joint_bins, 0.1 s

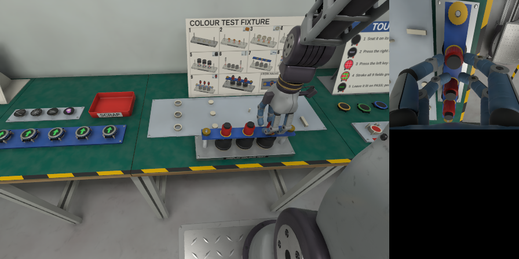R joints 12 12 136 0 33 162, 646 -75 121, 0 0 -100, -99 -10 0, 28, tips 18 -22 147, 18 22 147, -18 14 145, -18 -14 145. Torso joints 384. Base. Head -4 51. Camera 298 185 546, 63 -4 -78, -7 -100 0

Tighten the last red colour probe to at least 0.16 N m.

129 127 130 128 127 85 60 128 128 128 128 129 129 128 128 128 128 127 128 128 128 128 128 128 128
